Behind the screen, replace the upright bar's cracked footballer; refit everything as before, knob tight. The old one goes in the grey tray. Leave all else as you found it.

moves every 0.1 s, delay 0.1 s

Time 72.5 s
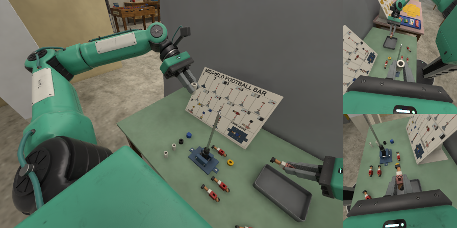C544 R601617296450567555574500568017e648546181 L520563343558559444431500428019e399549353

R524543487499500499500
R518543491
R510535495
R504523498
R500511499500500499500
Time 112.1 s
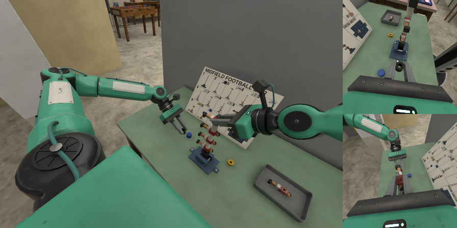C544 R538585327445559559573499569017e616501234 L517620347559559445431500427023e398563353

L510451486e500490501
R501499498 L511451486e502490503
R505498493 L510451486e504491502
R511498487500500500510 L510451486e506491503
R518502482 L511450485
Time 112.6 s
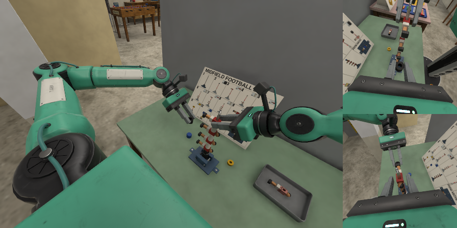C544 R540585324444559559573500569045e619501231 L522594340559559445431500427023e398558353

R524509480 L511451484
R525521486 L511451485
R523534493 L511453486
R521542498 L510461486
R522545500 L510470486
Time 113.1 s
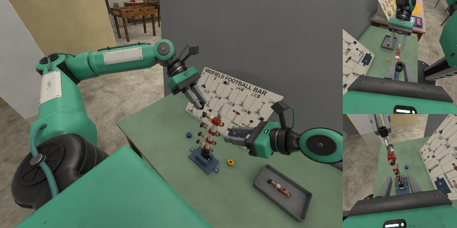C544 R552599319444559559572500569045e630514226 L527570333558559445431500428023e404553357

R522547499 L510482485
R522547499 L510492486e510492505
R522546499 L506498490
R522545499
R521545499
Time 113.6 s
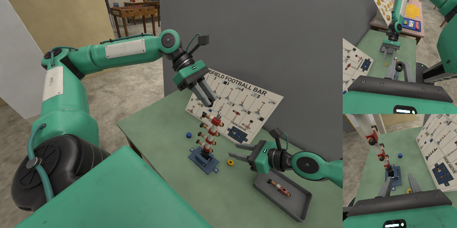C544 R563622319444559559572500569045e639534226 L531565328558559444431500428023e407550358

R520542500
R516532499
R510521499
R504509499
R501502499
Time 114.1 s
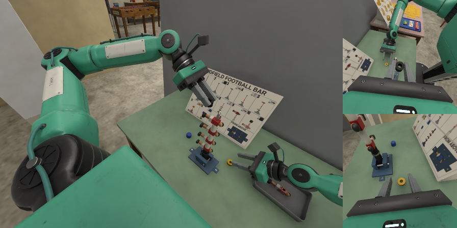C544 R571640319444559559572500569045e644557221 L531565328558559444431500428023e407550358

hold
hold
hold
R498505501 L508498495
R496512503 L515498492
R495518504 L518499492
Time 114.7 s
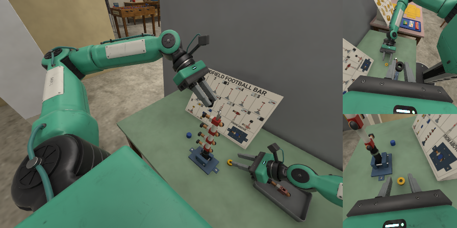C544 R571641320444559559572500569045e644559221 L532565327559559444431500428023e409550359

R495521505 L517500492
R495517504 L512501493
R496511502 L506502495
R498505500 L502504497
R499501499500500500478 L500507498
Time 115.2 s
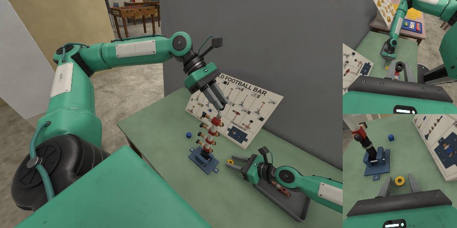C544 R568651322444559559572500569045e642567225 L540566324558559444431500428023e416548362

L500512498
L500516499
L500519499
R500498499 L500519499
R500492499500500500496 L499514498
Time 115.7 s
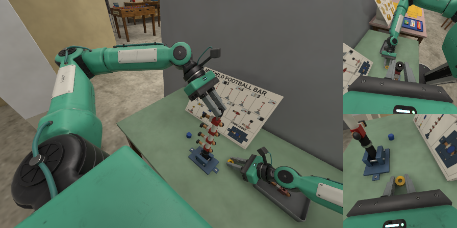C544 R568651322444559558572500569027e642567225 L540574324558559444431500428023e415552362

R499483499 L500508498
R497469498 L500504498
R495457498 L500502499500500500519
R491451497 L499500499
R487450497500500500500 L498499500
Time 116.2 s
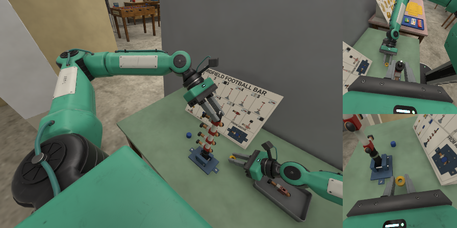C544 R567639322444559559573500569027e642555226 L540578324558559444431500428028e415553362

R485451496 L494497503
R484451496 L489495509e490498495
R484451496 L480493519501500501500
R485450496 L473495527502500502505
R485450496 L474505529504500504500
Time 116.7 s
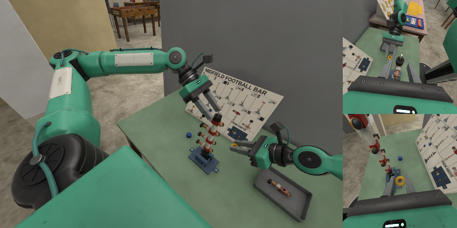C544 R560612321445559559573500569027e636528226 L535577329558559444431500428043e409552360

R485450497 L480516526507500507500
R485451496 L489528521510500510500
R485451496 L495537518511500513500
R486451496 L498542515512500513500e515496508
R485452496e486473487 L499543514513500513500
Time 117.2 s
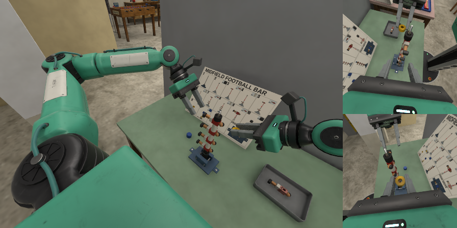C544 R551583319445559559573500569027e627505218 L526590344547576455431500427048e408553359

R485460496e487477492 L499541514513500513500
R484470496e488482496 L499541514513500513500
R484484497 L499542514513500513500
R485493497 L500541514513500513500
R491498497 L500541514513500513500
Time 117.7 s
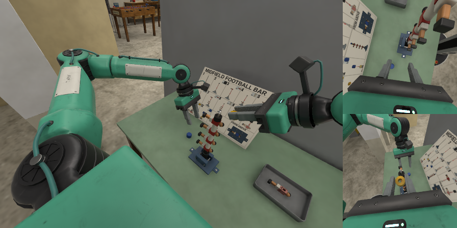C544 R544567318445559559573500569027e621495215 L525611351528592473431500428048e417552363

L499541514513500513500
L499539513513500513500
L499535512512500512500
L499526509509500508500
L499516506506500505500
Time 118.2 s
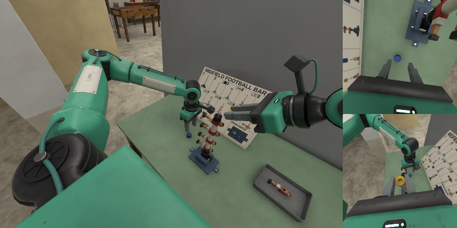C544 R541567318444559559573500569027e619494216 L525635360503600496431500428048e434554369

L499507502503500503500
hold
hold
R496498507 L500506499
R493498515 L500514499
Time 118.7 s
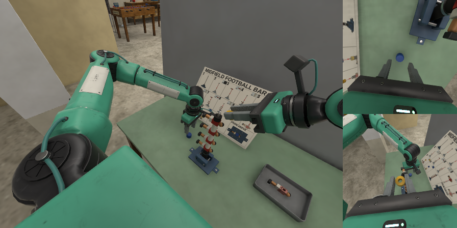C544 R541567318444559559573500569027e619494216 L525638361500600500431500428048e436555369

R491500518 L500523500e506506502
R492500517 L499527500
R494501511 L500521499
R497502505 L500513498
R499504501 L500505498
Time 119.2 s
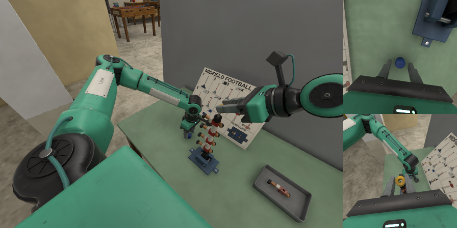C544 R538568326444559559573500569027e616495225 L525650361500600500431500427048e439560370

R500508499 L500501498500500500476
R500512499 L500499499
R499515498
R499512498
R500508498 L500498499
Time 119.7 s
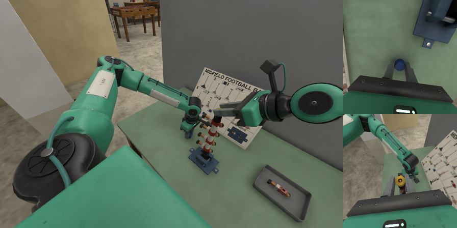C544 R537573327444559559573500569027e616496228 L525652361500600500431500427029e439561370

R501504499 L500491499500500500494
R500502499500500500519 L500481499
L501466497
R501499497 L502454494500498500500e495481498
R505496493 L502448490501497500500e495478498
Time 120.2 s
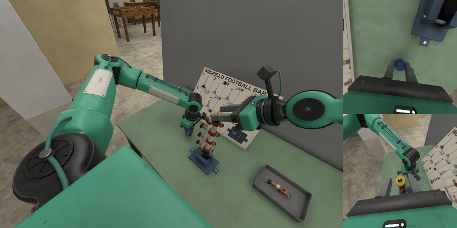C544 R537576327444559559573500569046e616497229 L525644361500600500431500427029e437558370

R510492487 L503447487500496500500e496481498
R518486479 L505447486500495500500e500479498
R525481472 L504449485500495501500e502480498
R529472469 L505447485500496501500e503480498
R527468469 L504447485500496500500e503479497
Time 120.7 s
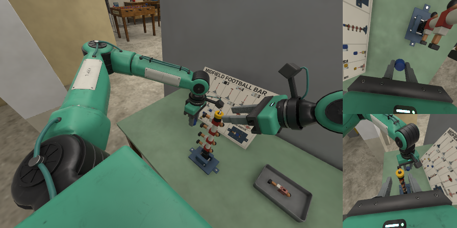C544 R546569317444559559573500569046e624497211 L526613354500600500437500422029e435543368

R526468470 L504448485500495500500e505477496
R526467471 L504448486500495500500
R526467472e516517456 L504447486499495501500
R524470474e514518462 L504448485500495501500
R518478480e509514472 L505451482500496500500
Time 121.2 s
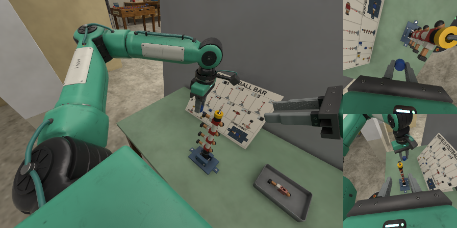C544 R559553304444559559573500569046e631502190 L528587347500600500444500417029e437533366

R511485487 L505456478500496500500
R504492494 L507468472500497500500
L509481466500498500500e519480495
L508492470e515476492
R500499499 L505497478e508473489
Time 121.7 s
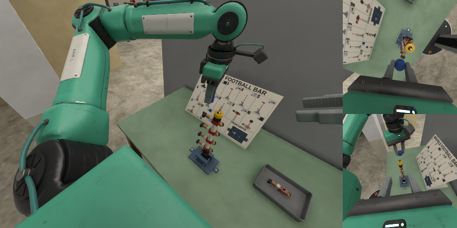C544 R565546298444559559573500569046e633506181 L532567334500600501449500414029e444521363

L502499488e503482492
L500500495e501494497
hold
hold
hold
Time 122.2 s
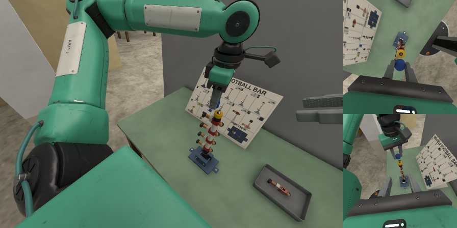C544 R565546298444559559573500569046e633506181 L533567328500600500450500414029e446514360

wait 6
L499499499
hold
hold
L503499497e503496499
L507499495e508491496
L509500493e511489495
L509500493e510491496
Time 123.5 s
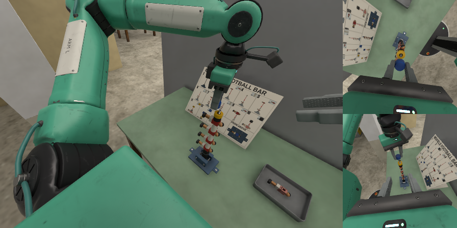C544 R565546298444559559573500569046e633506181 L535567327500600500450500414029e447512359

L506501495e507493497
L503502497e504497499
L500503499e502499500
L499505499e501500500
L499505499e501500500
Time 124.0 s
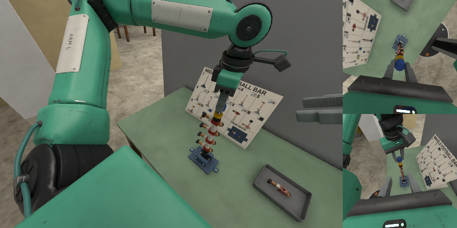C544 R565546298444559559573500569046e633506181 L538569326500600500450500414029e450508357

L500504499e501501501
L500503499e502501501
L499503499499500500500e501501501
Le501501501
hold
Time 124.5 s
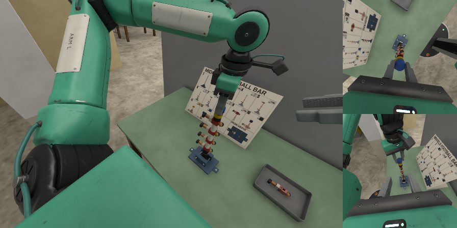C544 R565546298444559559573500569046e633506181 L538571326500600500450500414029e450508357

hold
L499500499
L499502499
L499503500
L499503500500504500500
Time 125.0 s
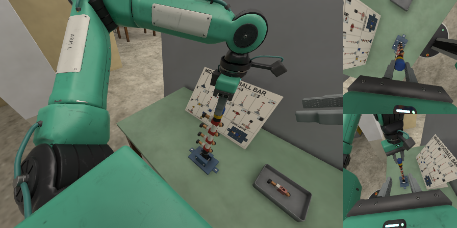C544 R565546298444559559573500569046e633506181 L538572326500600500450500414029e451509358

L499502499500522500500e502505503
L498501499501541500500
L498501499501551500500
L498501499500553500500
L498501499500553500500e503515508
